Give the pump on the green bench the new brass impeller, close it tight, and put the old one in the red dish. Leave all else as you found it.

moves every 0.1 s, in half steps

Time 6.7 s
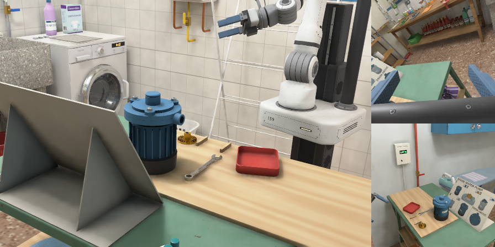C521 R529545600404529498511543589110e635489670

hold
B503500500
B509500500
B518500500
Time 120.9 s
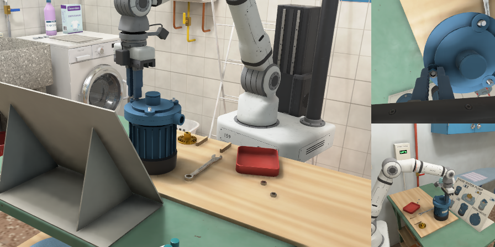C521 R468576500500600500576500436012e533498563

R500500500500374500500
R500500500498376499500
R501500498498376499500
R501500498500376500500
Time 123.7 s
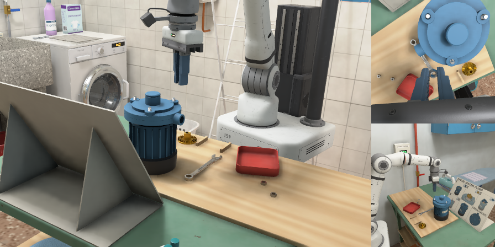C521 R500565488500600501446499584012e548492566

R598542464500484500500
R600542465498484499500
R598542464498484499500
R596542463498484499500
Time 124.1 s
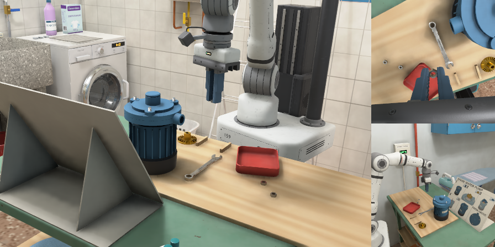C521 R520573481499600500437500577012e554491565

R598542464500484500500
R598542464501486498500
R595544465501486498500
R594548463498486499500
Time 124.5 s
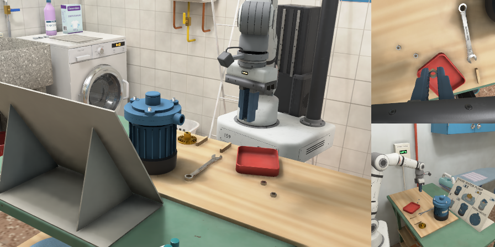C521 R540582474499600501429499570012e559493560

R594552466498486499500
R591558467498486499500
R583566469500488500500
R574576472500490500500
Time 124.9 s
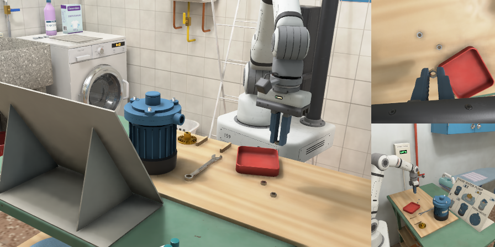C521 R558595467499600500423499564012e564496552

R551590481500496500500
R528600490498502499500
R509594497498506499500
R503576499498508499500
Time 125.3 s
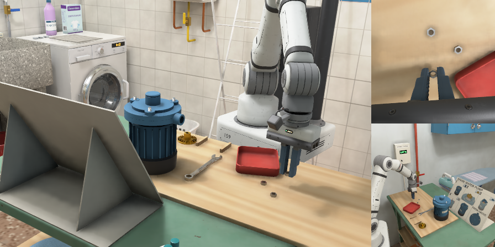C521 R563613465500600500424500565012e566501543

R500552500
R499536502
R499518502500500500500
hold
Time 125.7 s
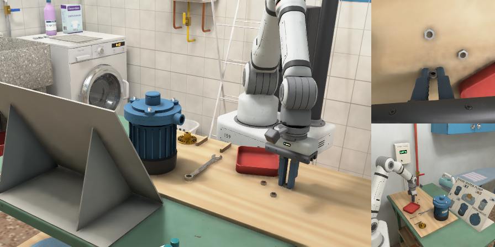C521 R563620466500600500425500566012e566504539

hold
R500502500500500500540
hold
hold
hold
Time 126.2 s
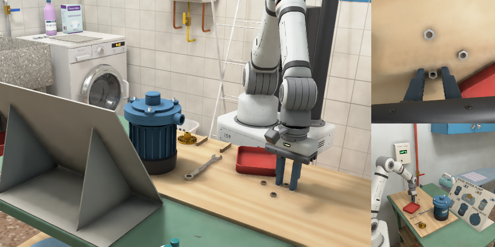C521 R563620466500600500425500566031e566504539

hold
hold
hold
hold
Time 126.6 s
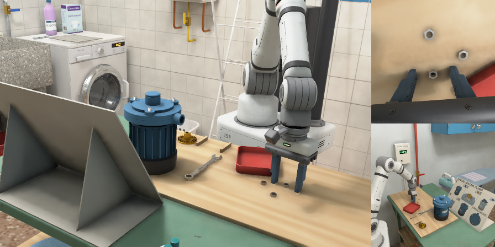C521 R563620466500600500425500566052e566504539

R500486500
R500466500499500502500
R493440500494500506500
R484418502488498511500
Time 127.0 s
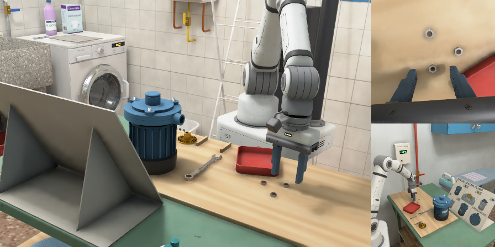C521 R562612465497600497425500566052e566501542

R461410508482502517500
R436414518481508518500
R414424525481512518500
R405430528482514520500
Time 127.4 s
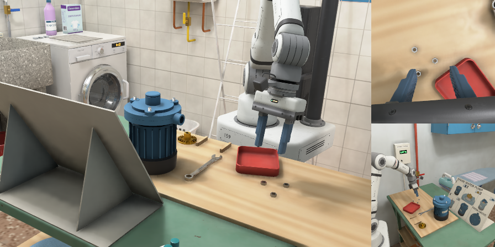C521 R549595469485598484428500570052e565493557

R401434530481516521500
R398436531481518521500
R397438533483518522500
R396438534485518523500
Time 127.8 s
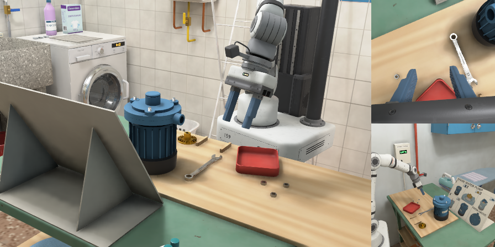C521 R528582475469592475437500578052e563489571

R397438533485518523500
R395438532485518523500
R394438533486516524500
R396440534486516524500
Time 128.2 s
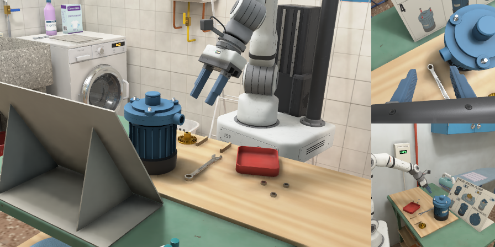C521 R507569482452582470447500585052e563487580

R395440536486518524500
R394442538488518526500
R395454536488518526500
R400476535488516526500
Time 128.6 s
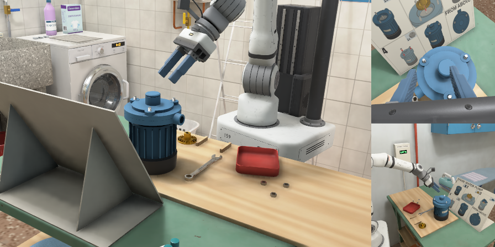C521 R486559489436570470457500590052e562486585

R421504525490510527500
R457530510490502527500
R488536500491498521500
R501522498495498511500
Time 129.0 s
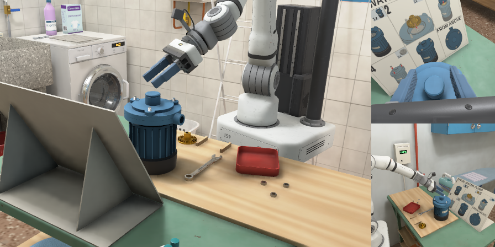C521 R478564491425557466459500591052e561486583

hold
hold
hold
R501518498
R501534498
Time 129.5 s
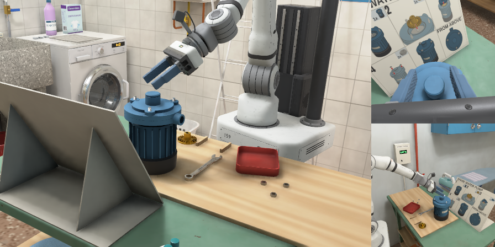C521 R478565491425556466459500591052e560486582

R501540498
R500534500
R499530502
R499528502
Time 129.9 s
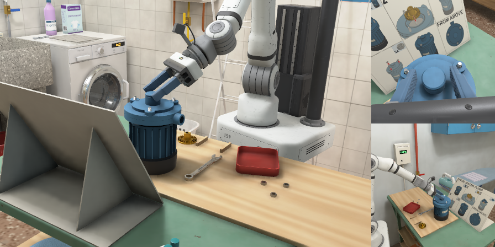C521 R478572491425557466459500591052e558487579

R500518500
hold
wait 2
R500498500500500500460
R500498500500500500460
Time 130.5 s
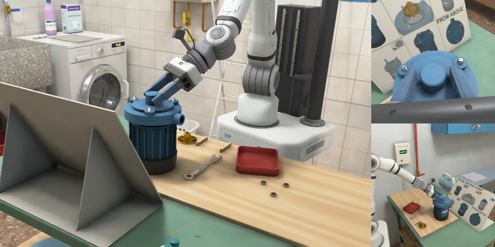C521 R478575491425557466459500591052e558487578

R500500500500500500460
R500500500
R500500500500500500460
R500500500500500500490
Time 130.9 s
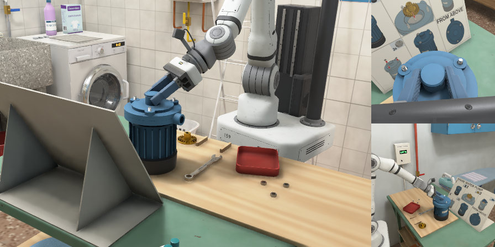C521 R478574491425557466459500591037e558487578

R500498500500500500490
R500486500500500500490
R500474500
R500460500
R503456499
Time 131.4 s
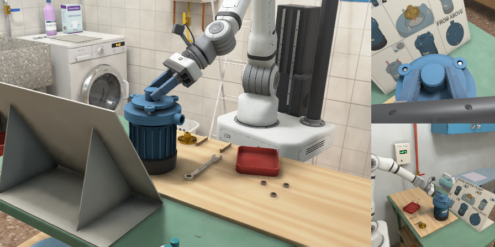C521 R478571491425557466459500591037e559487580

R513444492499496502500
R526436479499494502500
R549446458500486500500
R571468436500480500500
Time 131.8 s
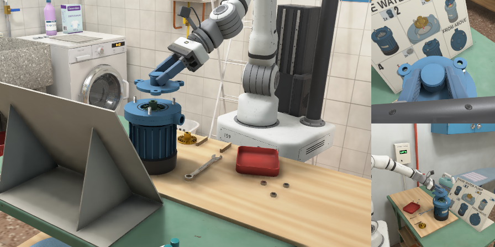C521 R483560487427557463455500589037e562486584

R583484425499478502500
R588490424499478502500
R587498426500476500500
R587506426500476500500
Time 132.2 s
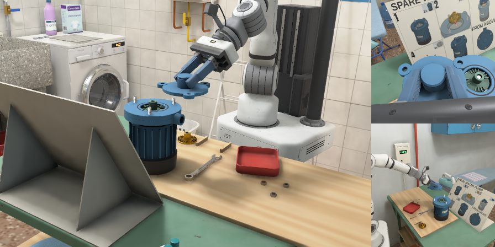C521 R501559472433557452442499581037e563486581

R584520426500478500500
R581534431500480500500
R570556441500484500500
R558574452497486501500
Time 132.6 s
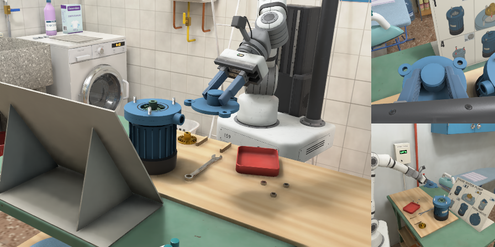C521 R515564459440557444432499573037e564488572

R541594467497490501500
R525604480500494500500
R511608495
R504608501
